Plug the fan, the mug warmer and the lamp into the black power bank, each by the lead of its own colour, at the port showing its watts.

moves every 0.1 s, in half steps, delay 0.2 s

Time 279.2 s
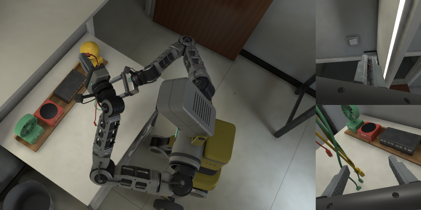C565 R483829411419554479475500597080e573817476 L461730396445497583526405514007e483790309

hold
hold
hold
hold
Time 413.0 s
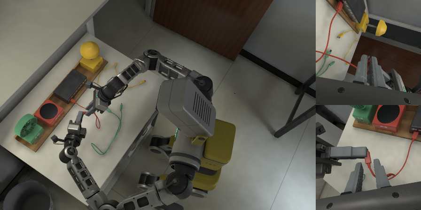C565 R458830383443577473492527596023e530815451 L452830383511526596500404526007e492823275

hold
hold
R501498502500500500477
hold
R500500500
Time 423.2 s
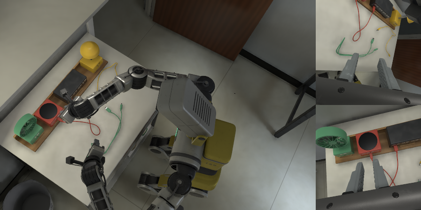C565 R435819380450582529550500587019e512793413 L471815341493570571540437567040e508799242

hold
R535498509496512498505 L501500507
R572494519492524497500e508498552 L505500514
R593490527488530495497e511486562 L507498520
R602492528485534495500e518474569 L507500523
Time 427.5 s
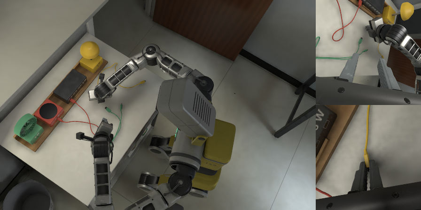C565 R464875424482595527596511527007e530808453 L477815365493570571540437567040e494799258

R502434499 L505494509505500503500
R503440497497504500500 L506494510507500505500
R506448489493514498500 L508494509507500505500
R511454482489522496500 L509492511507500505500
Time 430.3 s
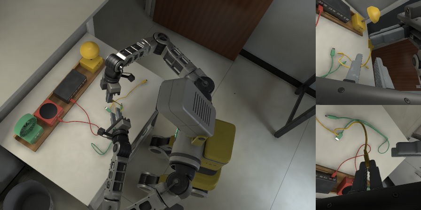C565 R482822396487591462532467411007e539797463 L491822384480535592560431540026e494817263

R505512514483534496500 L502516517
R503512516482534497500 L502514520503500503500
R505514517482532497500 L500512518
R506514516483532496500 L499510517501500502500
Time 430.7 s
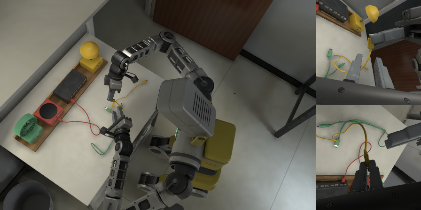C565 R483825399478586454508455411007e547801469 L492826388480532593562431537026e495822267

R505512514483532496500 L498508515
R503512516483532496500 L498506515
R503512516485528498500 L498504513
R504510510487522498500 L498504510
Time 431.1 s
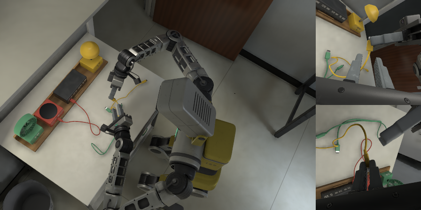C565 R484828403469581450486444419007e556804473 L491827392480531593562431537026e494825270

R502506506494512500500 L498502504
hold
R500500500500500500500
hold
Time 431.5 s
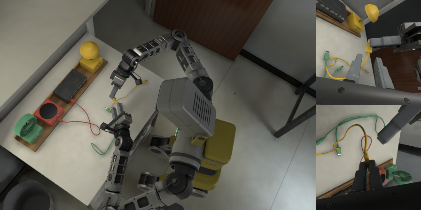C565 R485829404464578449477439424007e560805475 L491828393480531593562431537026e494825272

L500500503
L497506518502500499500
L492512533
L492512536
L494510529
L494510527
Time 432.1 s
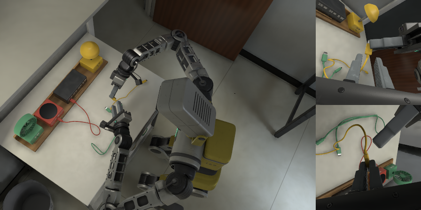C565 R485829404464578449477439424007e560805475 L490829398480531593562430537026e493827277

L494508524
L498504513
hold
L500500500
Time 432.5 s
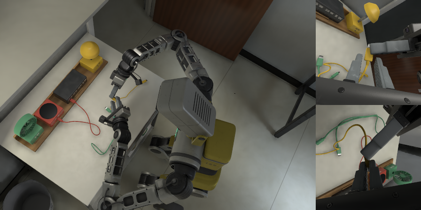C565 R485829404464578449477439424007e560805475 L489831403480531593562430537026e492829281

L500500500500500500474
hold
hold
hold
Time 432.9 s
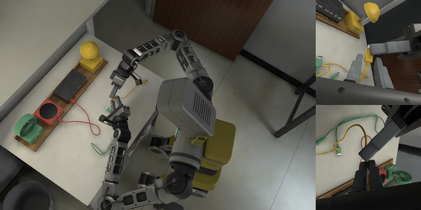C565 R485829404464578449477439424007e560805475 L489831403480531593562430537015e492829282

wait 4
R500500500500500500518
hold
hold
hold
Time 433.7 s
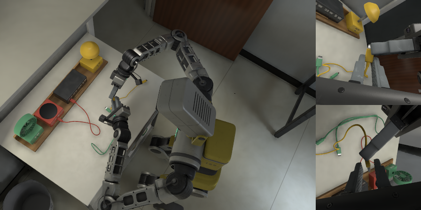C565 R485829404464578449477439424025e560805475 L489831403480531593562430536015e492829282

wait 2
R502490506
R512474516
R518466524
R521468527502498499500
R525482531506494498500
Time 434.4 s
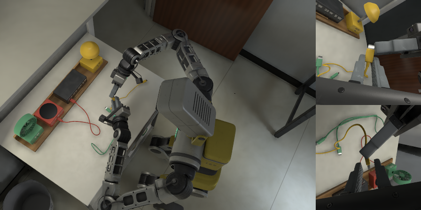C565 R486825407464578449477439424025e563803476 L489831403480531593562430536015e492829282

R531502539511486498500
R540520545517480498500e535488509
R545530548521476497500
R548534551524474497500
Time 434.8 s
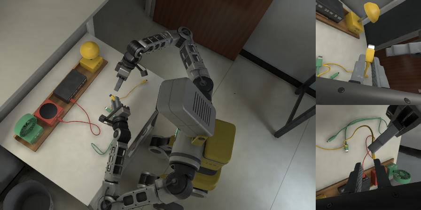C565 R491823413467581451481443420025e567802477 L489831403480531593562430536015e492829282

R547536554524472495500
R546536553524472495500
R543536550523472496500
R542534548524474497500
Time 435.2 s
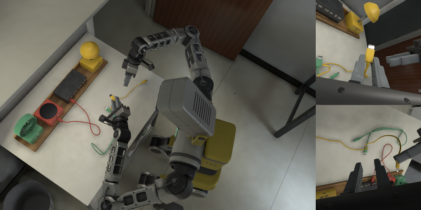C565 R503831426479590461499460408025e577800479 L489831403480531593562430536015e492829282

R539532548526474496500
R538532544524472495500
R534532542523472496500
R534530542524474497500
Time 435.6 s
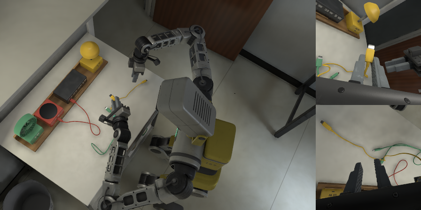C565 R512838436488596475518477404025e583800480 L489831403480531593562430537015e492829282

R535530543524474497500
R534532542523474496500
R533532540523474496500
R529540536521478497500
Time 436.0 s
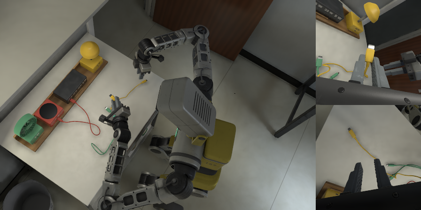C565 R520845445494599491537493407025e589799480 L489831403480531593562430536015e492829282

R522554528517482498500
R514562519510488499500
R506560510504494499500
R503544503
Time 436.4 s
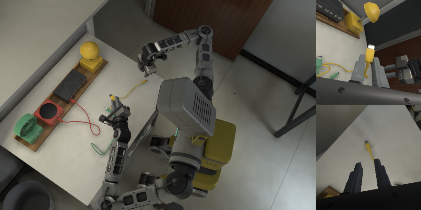C565 R525855453497600504551505414025e593800480 L489831403480531593562430537015e492829282

R500520500
hold
hold
R507516502498494504500
